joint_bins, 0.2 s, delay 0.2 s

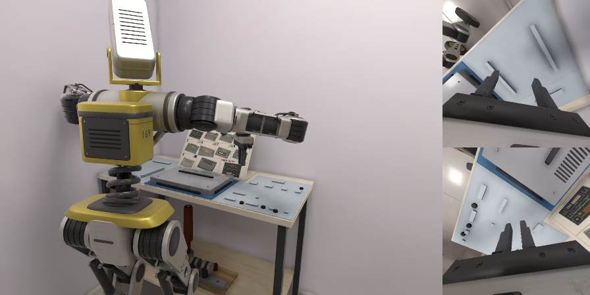R joints 65 67 -65 115 82 -95 -73, 389 -298 132, 0 0 -100, 88 47 0, 18. L joints 101 46 -112 84 -80 77 -30, 508 274 132, -1 -1 -100, 91 41 -1, 70. Torso joints 365. Base. Camera -713 -428 427, 96 20 -20, 20 -98 3

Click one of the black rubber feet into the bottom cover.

128 128 128 128 128 128 128 41 128 128 128 128 128 128 128 161 128 128 128 132
